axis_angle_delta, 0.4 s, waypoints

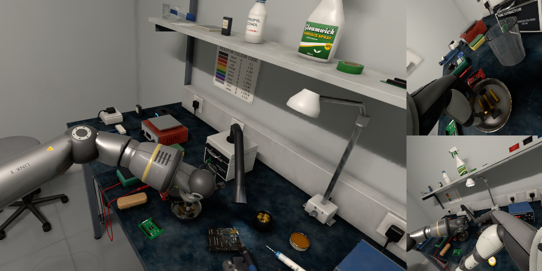R 519 -162 355, -4 90 -44, 100 4 -2, 81, tips 13 -10 103, 18 89 104, 3 90 105, -11 90 102, -24 88 86. L 753 201 40, 0 0 -100, -4 -100 0, 22, tips 12 -16 104, 13 -63 106, 6 -37 62, -8 -33 55, -18 -33 50. Camera 410 -266 646, 56 66 -50, 80 -60 10

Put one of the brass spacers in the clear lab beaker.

right position: 0.0 0.0 0.0
left position: 0.0 0.0 -1.3; rotation: -0.31 -0.61 -0.73 0.1; gripper: 2.1; thumb: 0.0 0.0 0.0; index: 0.0 0.0 0.0; little: 0.0 0.0 0.0
